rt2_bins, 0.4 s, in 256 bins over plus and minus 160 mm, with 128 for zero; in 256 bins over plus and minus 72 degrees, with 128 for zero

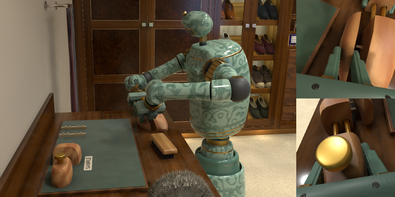R 428 196 17, -20 83 -51, 97 23 -1, 55. L 450 350 40, 16 -65 -74, -97 -24 1, 19. Base. Camera 599 1671 499, -12 -96 -27, -99 12 1

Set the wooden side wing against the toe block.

0 128 128 128 128 128 128 150 123 126 129 128 126 127 218 128 128 128
